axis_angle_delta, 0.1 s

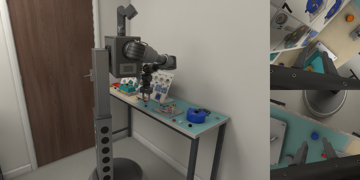R 298 85 62, 0 -1 -100, -79 62 0, 39. L 355 433 123, 0 -1 -100, -68 -73 0, 39. Base. Camera -311 -1300 639, 32 90 -30, 94 -34 1

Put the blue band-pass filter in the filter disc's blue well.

right position: 0.0 -0.1 0.0
left position: -0.8 6.0 -0.1; rotation: 0.98 -0.17 -0.05 0.2
base: 0.0 0.0 0.0
